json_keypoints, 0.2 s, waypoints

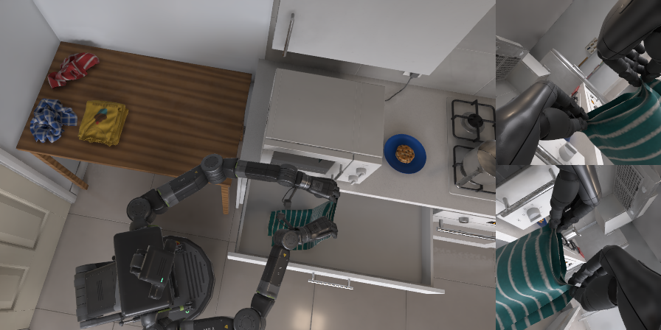R 757 -8 1064, 59 -22 -77, 79 36 50, 0, tips 16 41 123, 23 54 127, 3 46 124, -13 47 122, -28 49 109. L 802 104 1078, 59 -24 -77, -63 47 -62, 0, tips 15 -44 125, 22 -54 127, 3 -50 126, -13 -47 122, -27 -49 109. Base. Camera 329 -145 2441, 12 32 -94, 97 -23 5
{"right": {"points": [685.2, 18.5, 1156.4, 748.7, -11.5, 1058.6, 764.4, -4.4, 1068.7], "thumb": [15.8, 41.5, 123.5], "index": [22.9, 54.2, 126.8], "middle": [2.7, 45.8, 124.0], "ring": [-12.9, 47.2, 122.0], "little": [-27.9, 49.5, 109.4]}, "left": {"points": [731.5, 132.5, 1171.0, 795.9, 108.9, 1072.0, 808.4, 99.5, 1084.4], "thumb": [15.1, -44.0, 125.1], "index": [22.4, -53.6, 126.7], "middle": [3.0, -49.6, 125.9], "ring": [-12.8, -47.3, 121.8], "little": [-27.3, -49.2, 109.3]}, "base": [0.0, 0.0, 0.000]}

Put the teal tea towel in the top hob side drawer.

{"right": {"points": [697.6, 9.3, 1130.7, 760.2, -21.5, 1032.6, 776.1, -14.4, 1042.5], "thumb": [19.9, 75.2, 104.8], "index": [18.1, 27.0, 114.1], "middle": [4.9, 39.4, 119.5], "little": [-27.9, 50.3, 109.4]}, "left": {"points": [744.2, 128.8, 1145.8, 808.4, 106.1, 1046.5, 821.0, 96.8, 1058.8], "thumb": [20.6, -83.6, 103.5], "index": [17.9, -26.8, 113.3], "middle": [5.4, -39.0, 119.5], "ring": [-12.8, -47.5, 121.7], "little": [-27.3, -49.9, 109.3]}, "base": [0.1, -0.1, 0.000]}
